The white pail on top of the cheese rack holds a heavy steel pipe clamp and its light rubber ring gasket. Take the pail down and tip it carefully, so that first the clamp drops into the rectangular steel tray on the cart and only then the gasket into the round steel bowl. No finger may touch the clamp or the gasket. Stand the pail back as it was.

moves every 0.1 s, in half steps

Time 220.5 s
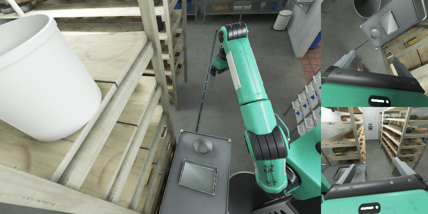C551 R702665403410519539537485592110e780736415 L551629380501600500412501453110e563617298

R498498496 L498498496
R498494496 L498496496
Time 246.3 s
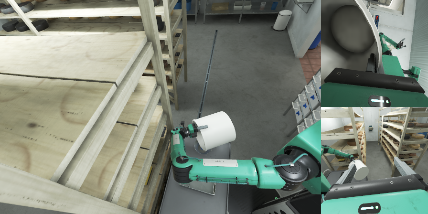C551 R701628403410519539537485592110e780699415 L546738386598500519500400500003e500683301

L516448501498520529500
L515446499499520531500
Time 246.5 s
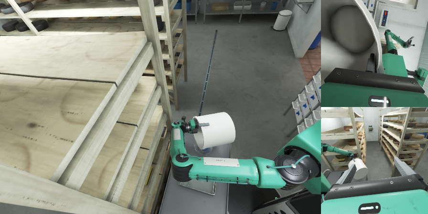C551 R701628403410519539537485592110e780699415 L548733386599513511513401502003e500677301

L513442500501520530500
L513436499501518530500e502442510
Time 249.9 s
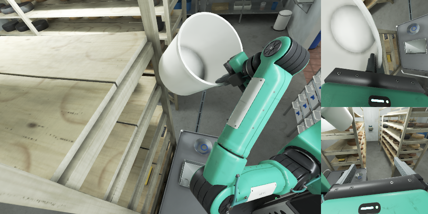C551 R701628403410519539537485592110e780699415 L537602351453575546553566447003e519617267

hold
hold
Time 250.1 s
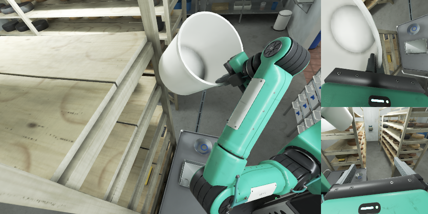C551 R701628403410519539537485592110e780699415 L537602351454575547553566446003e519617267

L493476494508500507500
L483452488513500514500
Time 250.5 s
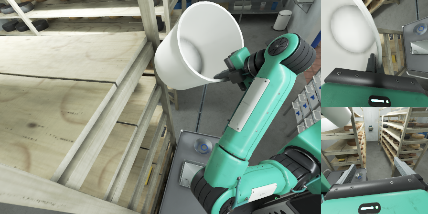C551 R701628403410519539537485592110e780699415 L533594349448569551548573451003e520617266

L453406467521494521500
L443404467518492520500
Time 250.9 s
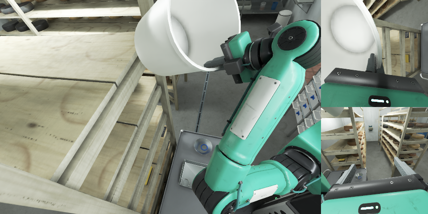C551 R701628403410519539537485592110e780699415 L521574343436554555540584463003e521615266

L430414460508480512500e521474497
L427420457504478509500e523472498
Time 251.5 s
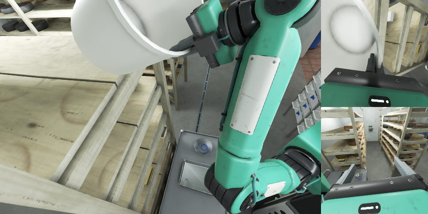C551 R701628403410519539537485592110e780699415 L496551328423553536546585474003e529605269

L416460438493468490500
L422468437493468486500
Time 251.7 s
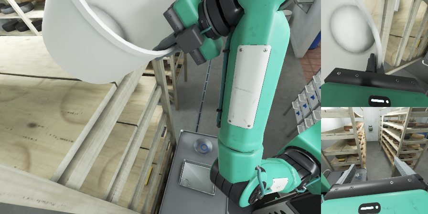C551 R701628403410519539537485592110e780699415 L486547322422558525554581478003e533600272

L435478442495472485500
L447484448496474486500
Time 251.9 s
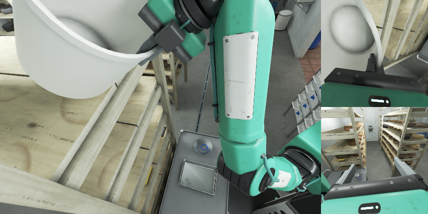C551 R701628403410519539537485592110e780699415 L479545315425564515562576482003e537595277

L457488456498478490500
L466492465498484492500
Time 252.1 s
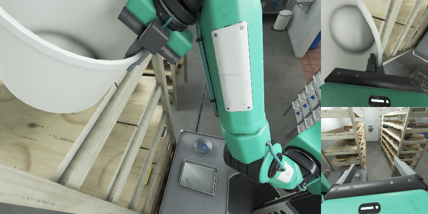C551 R701628403410519539537485592110e780699415 L474545310428569507568572487003e542592282

L474506481498492492500
L478518495498496492500
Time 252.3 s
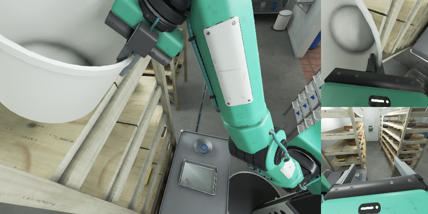C551 R701628403410519539537485592110e780699415 L471545308431572504571569489003e544589287

L481520502498500492500
L485516501497500495500
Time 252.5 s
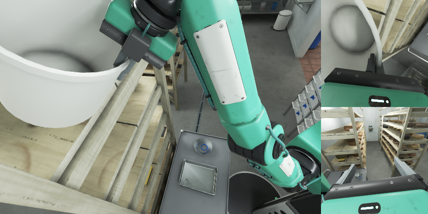C551 R701628403410519539537485592110e780699415 L469548308434575504574566488003e544589290

L493506499500500500500
L496496497502500504515
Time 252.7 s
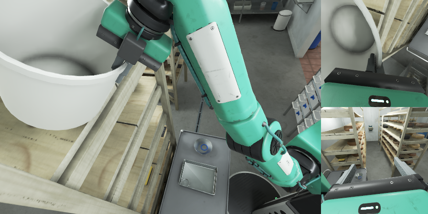C551 R701628403410519539537485592110e780699415 L467550309435576503575564488003e544589290

L491488500508506512500
L482484504513508518525
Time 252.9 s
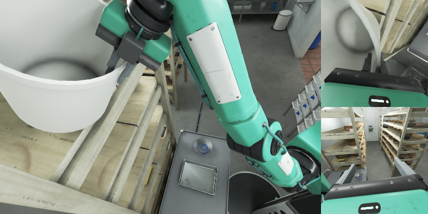C551 R701628403410519539537485592110e780699415 L467549309433574505573567488018e543590289

L465480501512506521500
L449474504507504523516
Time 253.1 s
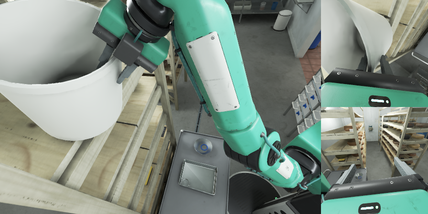C551 R702628403410519539537485592110e780699415 L464547309429569510568572489033e541592286

L443470511504502527500
L444472513504500527524
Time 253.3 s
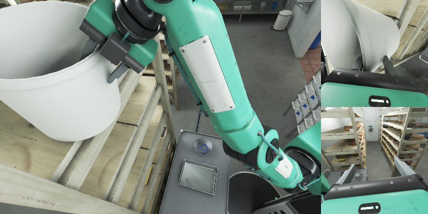C551 R701628403410519539537485592110e780699415 L457544310423563512562578490050e541591288

L438478509506500526500
L438486505505500524533
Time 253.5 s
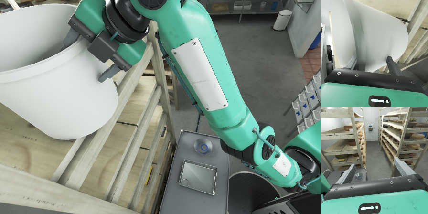C551 R701628404410519539537485592110e780699415 L451542313417555512554584491073e540592290

L438498500504500522500
L443506500503500521516
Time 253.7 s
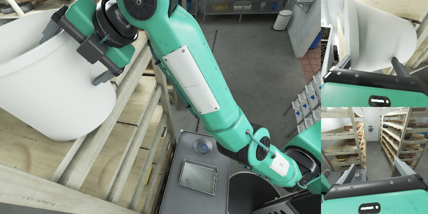C551 R702628403410519539537485592110e780699415 L445541314413548513547588492104e537594288

L453504500503500516500
L467494500502500514500
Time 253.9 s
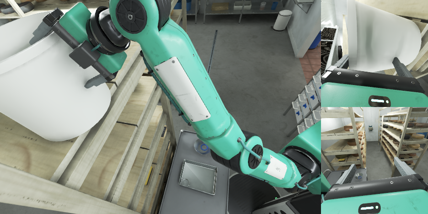C551 R702628403410519539537485592110e780699415 L440542314410542514542591493110e534597286

L476490500503500512500
L481488502502500510500
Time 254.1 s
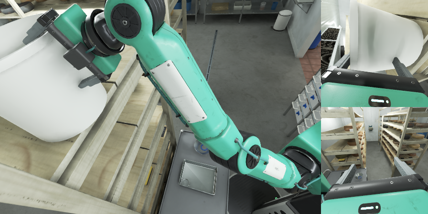C551 R701628403410519539537485592110e780699415 L437541314409539514538592493110e533598287

L485486501
L491488500
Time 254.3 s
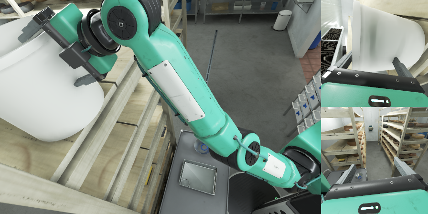C551 R701628403410519539537485592110e780699415 L435540314408537514536593494110e534597289

L496492497500500500500
hold
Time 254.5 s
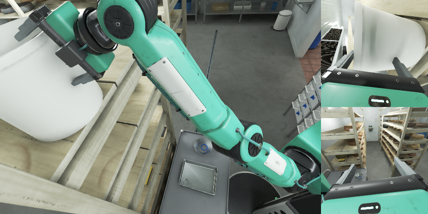C551 R701628403410519539537485592110e780699415 L434539314408537514536593494110e537595294

L503498496
hold
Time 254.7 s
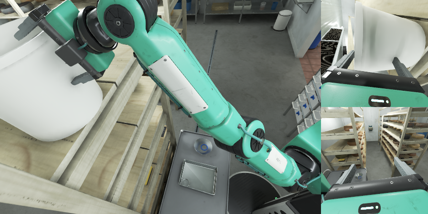C551 R701628403410519539537485592110e780699415 L435539315408537514536593494110e537594294

hold
hold
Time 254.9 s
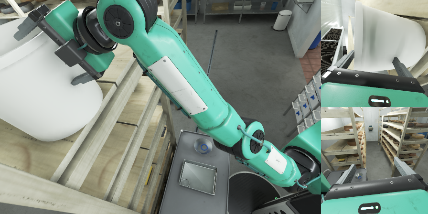C551 R701628403410519539537485592110e780699415 L434539314408537514536593494110e537594294

hold
hold
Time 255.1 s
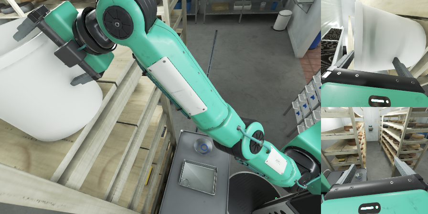C551 R701628403410519539537485592110e780699415 L434539314408537514536593494110e537594294

L504500498
hold
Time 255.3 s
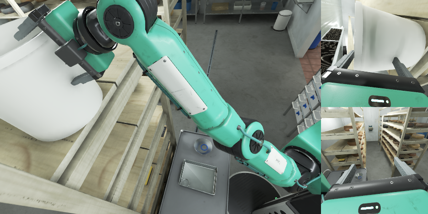C551 R701628403410519539537485592110e780699415 L435539315408537514536593494110e537595293

L501500493
hold
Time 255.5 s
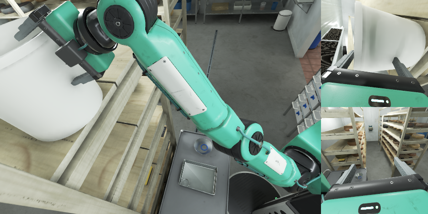C551 R701628403410519539537485592110e780699415 L434539314408537514536593494110e536595293

hold
L511490495502500508500
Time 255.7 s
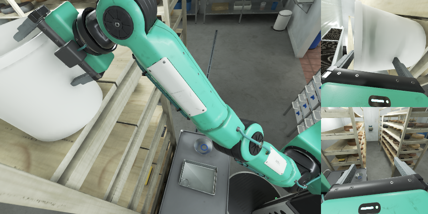C551 R701628403410519539537485592110e780699415 L434539314408537514536593494110e537595293

L519484493502500514500
L521486488501500517500
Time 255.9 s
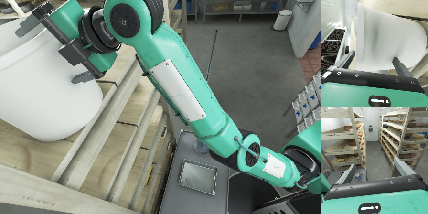C551 R701628404410519539536485592110e780699415 L436538314406532514531595494110e532599285

L525486488504500518500
L544488490504502518500e466542445
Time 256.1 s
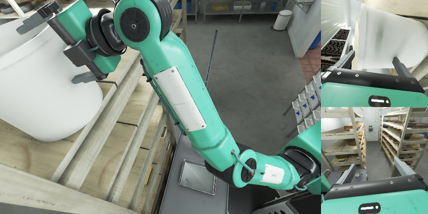C551 R701628403410519539537485592110e780699415 L438536313404525514525597495110e529602279

L564492490502502514500e464548455
L575500487502500514500e462550462
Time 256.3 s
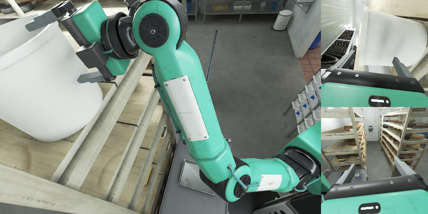C551 R701628403410519539537485592110e780699415 L445536313403520515519598496110e525607273

L579508485502500514500e462554471
L572514484502500510500e466550485
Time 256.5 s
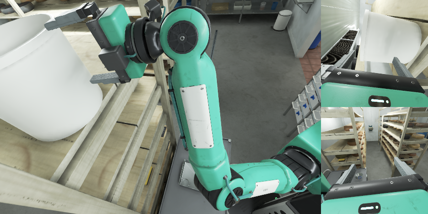C551 R701628403410519539537485592110e780699415 L453537312402514515514599497110e521614269

L559516485502500508500e471542496
L546516490501500506500
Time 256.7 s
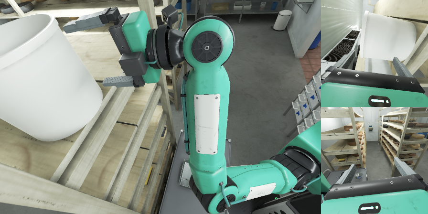C551 R701628403410519539537485592110e780699415 L460538310402511516510599497110e518618269

L532514492500500504500
L520508495501500502500
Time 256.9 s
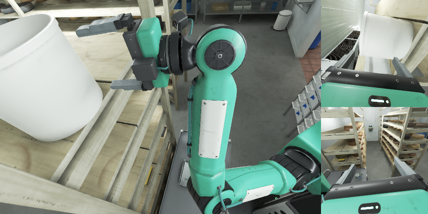C551 R701628403410519539536485592110e780699415 L463540310402509515508600497110e517621267

hold
hold
